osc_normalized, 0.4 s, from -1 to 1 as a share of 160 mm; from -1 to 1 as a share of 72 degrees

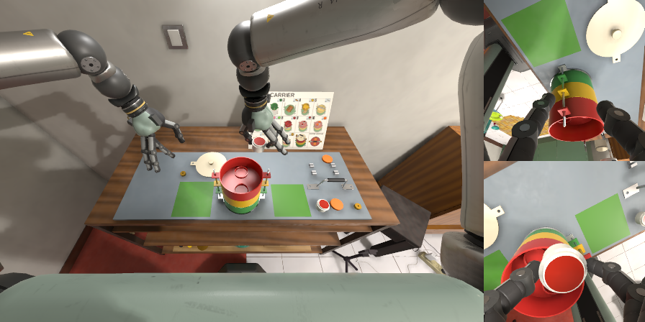R 522 -60 297, 2 -15 -99, -37 -92 13, 44, tips 0 -32 145, 23 90 139, 0 30 146, -23 91 139. L 509 236 283, -10 -36 -93, 90 -42 6, 45, tips 0 44 145, 23 -92 137, 0 -18 157, -23 -92 137. Base. Head 0 52. Camera 130 1 699, 61 0 -79, 0 -100 0

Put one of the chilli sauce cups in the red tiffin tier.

[-0.129, 0.296, -0.242, -0.035, -0.014, 0.388, 0.54, 0.000, 0.000, 0.000, 0.000, 0.000, 0.000, 0.000, 0.000, 0.000, 0.000, 0.000, 0.000, 0.003, 0.003, -0.002, 0.000, 0.000, 0.000, 0.29, 0.000, 0.000, 0.000, 0.000, 0.000, 0.000, 0.000, 0.000, 0.000, 0.000, 0.000, 0.000, 0.000, 0.000, 0.000, 0.000, 0.000]
